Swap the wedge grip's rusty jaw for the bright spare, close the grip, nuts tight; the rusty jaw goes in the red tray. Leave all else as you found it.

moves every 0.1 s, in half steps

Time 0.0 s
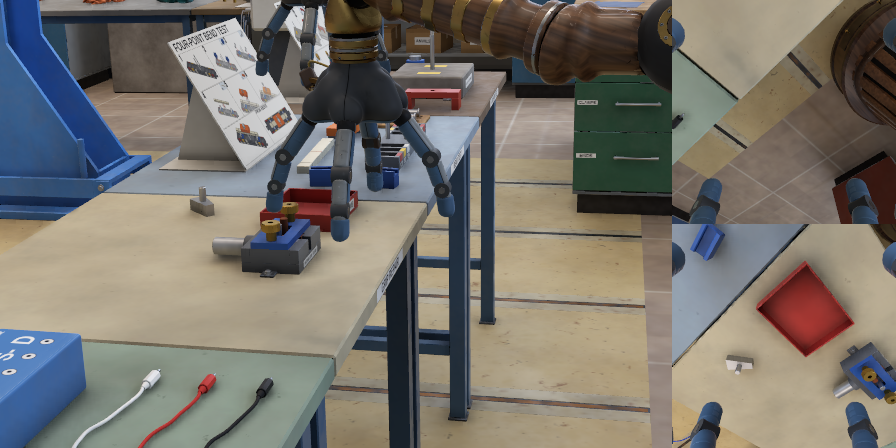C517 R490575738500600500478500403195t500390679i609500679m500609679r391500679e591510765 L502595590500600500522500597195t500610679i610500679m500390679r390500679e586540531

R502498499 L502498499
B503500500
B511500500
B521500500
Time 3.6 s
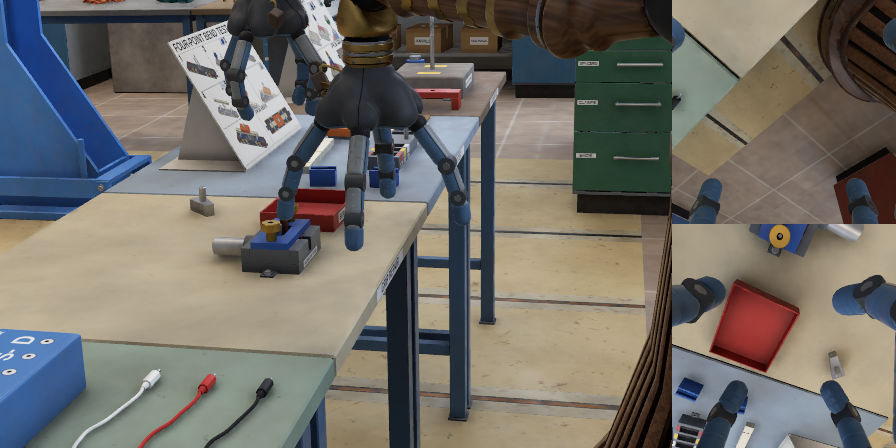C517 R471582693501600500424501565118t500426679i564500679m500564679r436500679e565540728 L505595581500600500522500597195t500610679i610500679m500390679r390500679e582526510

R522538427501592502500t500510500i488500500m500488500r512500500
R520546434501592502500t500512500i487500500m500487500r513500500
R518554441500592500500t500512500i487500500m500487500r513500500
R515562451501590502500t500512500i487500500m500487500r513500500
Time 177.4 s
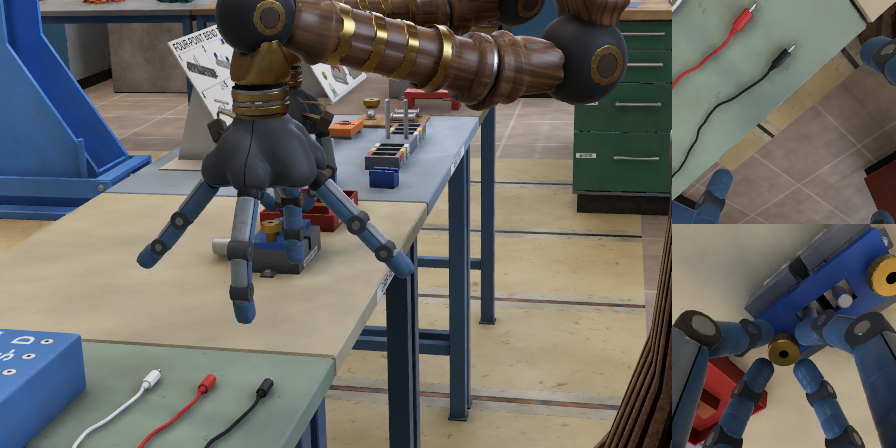C517 R476617675500600501401500516033t500474679i527500679m500527679r474499679e571544718 L476601538500600500524500597162t500591679i644500660m500409679r354500658e569551581

R503500501498400501500e476484542
R503498501499400498500
R503498503499400498500
R503498501499400498500
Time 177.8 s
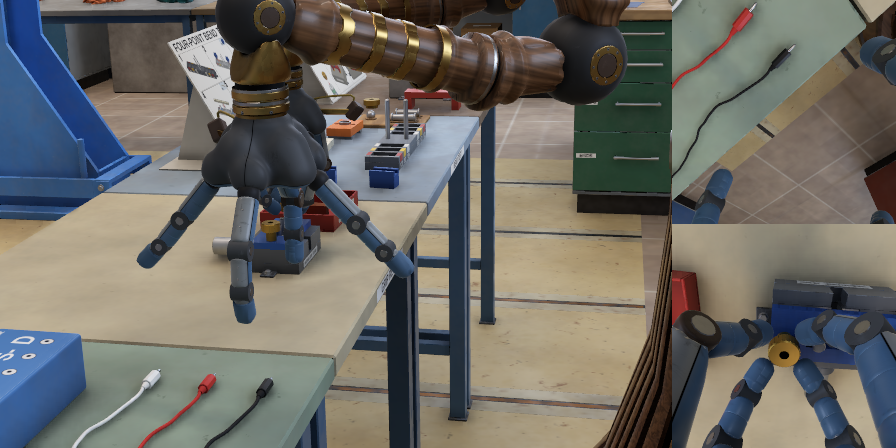C517 R476617675500600500424500435033t500474679i527500679m500527679r474499679e566540727 L476601538500600500524500597162t500591679i644500660m500409679r354500658e569551581

R503498501500400500500e461466552
R503498501498400501500
R501498502497400499500
R502498499499400498500
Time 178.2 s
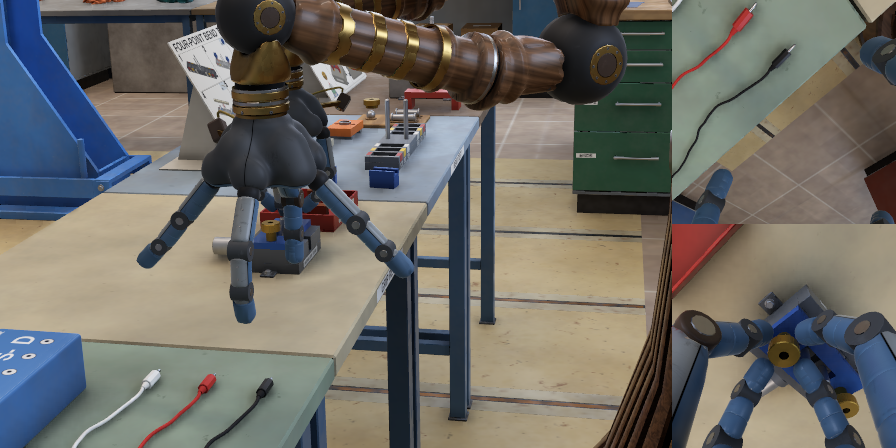C517 R476617675499600500481500402033t500474679i527500679m500526679r474499679e558533738 L476601538500600500524500597162t500591679i644500660m500409679r354500658e569551581

R502496499499400498500
R503496501499400498500
R501498502498400501500
R501498502498400501500e450448532
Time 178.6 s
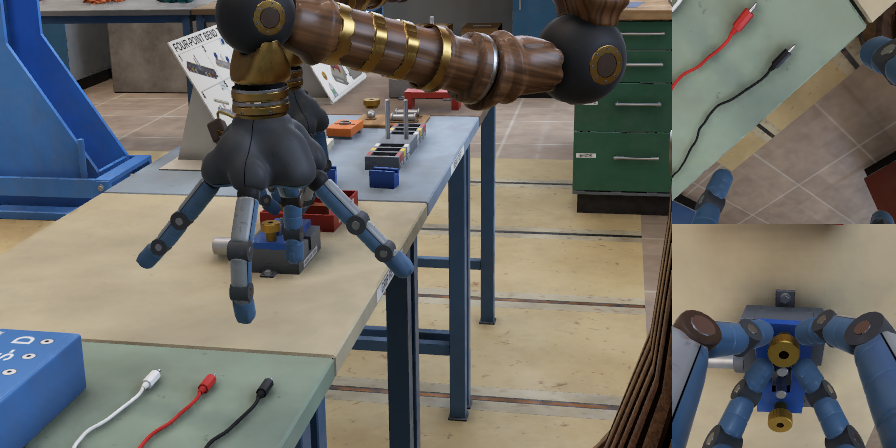C517 R476617675500600500563500422033t500474679i527500679m500526679r474499679e549523746 L476601538500600500524500597162t500591679i644500660m500409679r354500658e569551581

R503498501499400498500
R502498499499400498500
R502498499498400501500
R503496501498400501500
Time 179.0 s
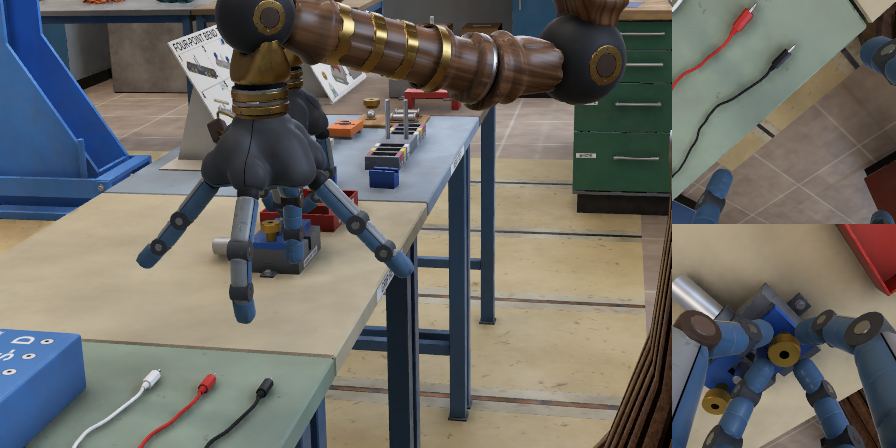C517 R476618675500600500598500478033t500474679i527500679m500526679r474499679e538512751 L476601538500600500524500597162t500591679i644500660m500409679r354500658e569551581

R503496501499404498500
R503498501499438498500
R501498502500478500500
hold
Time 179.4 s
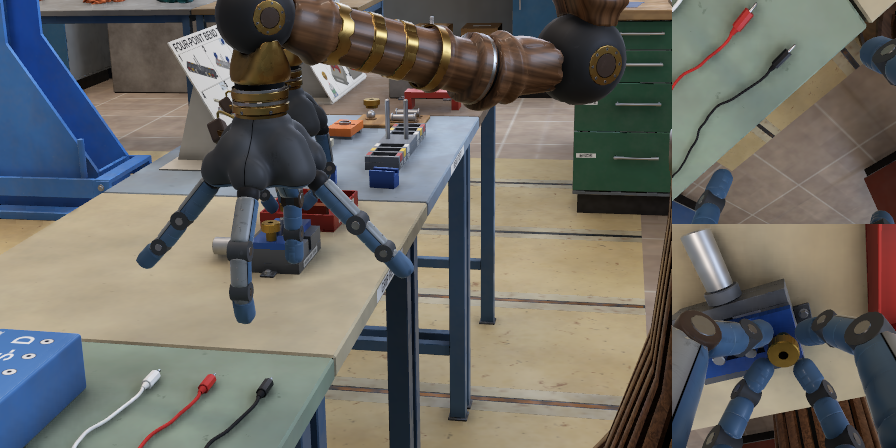C517 R476617675500600501597500525033t500474679i527500679m500526679r474499679e533505752 L476601538500600500524500597162t500591679i644500660m500409679r354500658e569551581

hold
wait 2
R502500499
R502502499
hold
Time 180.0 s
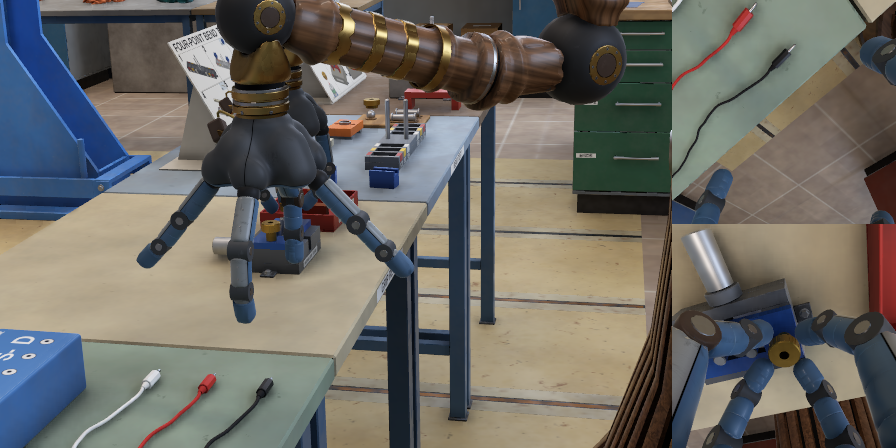C517 R476618675500600500597500525033t500474679i527500679m500526679r474499679e533506752 L476601538500600500524500597162t500591679i644500660m500409679r354500658e569551581

hold
hold
Rt500505500i495500500m500495500r505501500
R503498501500502500500
R503498501500506500500t500506500i495500500m500494500r506500500
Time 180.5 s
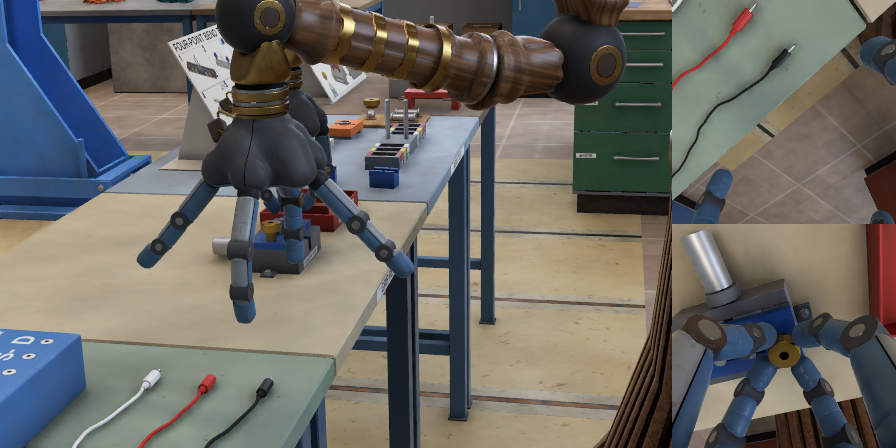C517 R476618675500600500597500524025t500478679i523500679m500523679r477500679e533506752 L476601538500600500524500597162t500591679i644500660m500409679r354500658e569551581

R502498499498512501500t500506500i494500500m500494500r506500500
R502498499498528501500t500501500i494500500m500499500r501500500
R503500501500546500500t500504497i493500496m500493496r506500496
R503500501500574500500t500508495i488501492m499486492r512499493
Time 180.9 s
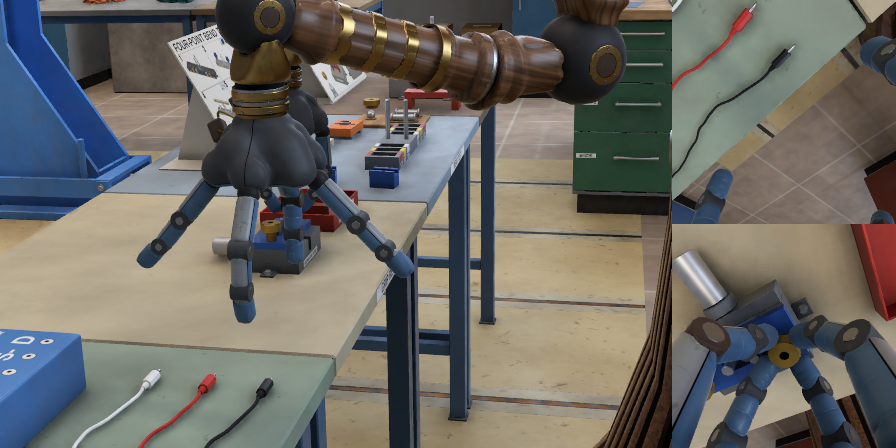C517 R476617675500600500600500503022t500479679i521499680m500522680r479501680e536509752 L476601538500600500524500597162t500591679i644500660m500409679r354500658e569551581

R502500499500596500500t500512493i484501489m499482489r518499490
R504498499500604500500i484502491m499483490r516499491
R502498499501606502500
R502496499503606501500m498484491e539546472
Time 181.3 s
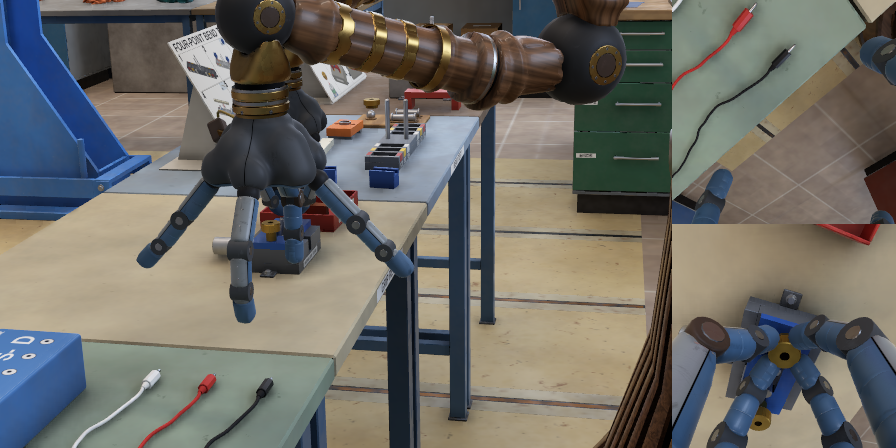C517 R476618675500600500567500426020t500480678i520499678m501520679r480500678e546520748 L476600538500600500524500597162t500591679i644500660m500409679r354500658e569551581

R502496499502606499500
R502498499500606500500
R504496499501606502500
R502496499501606502500
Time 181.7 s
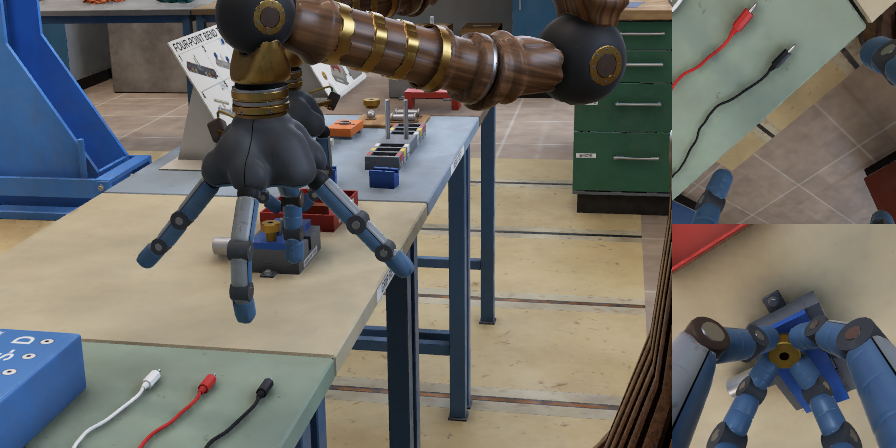C517 R476618675500600500493500400020t500480678i520499678m500520679r480500678e556531740 L476600538500600500524500597162t500591679i644500660m500409679r354500658e569551581

R502496499500606500500e535536454
R502496499502606499500
R502496499503606501500
R502496499501606502500
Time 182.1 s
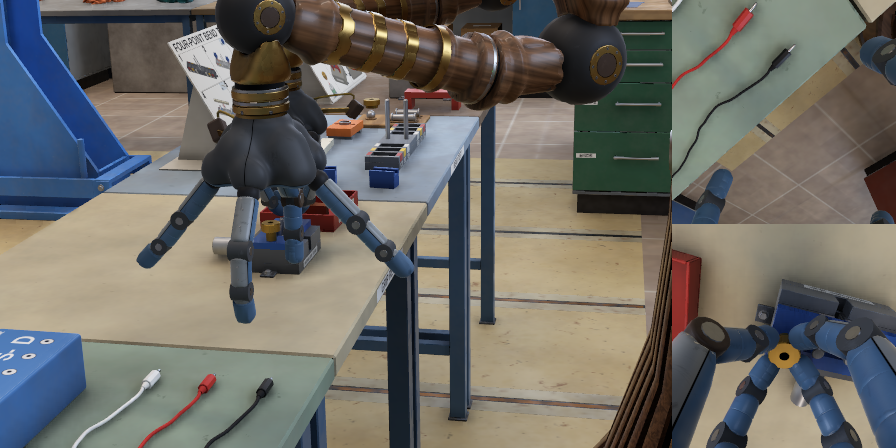C517 R476618675501600500429500429020t500480678i520499678m500520679r480500678e564539729 L476601538500600500524500597162t500591679i644500660m500409679r354500658e569551581

R502496499501606502500e524522454
R502496499503606501500
R502496499501606502500
R502496499501606502500i485503492e514512466
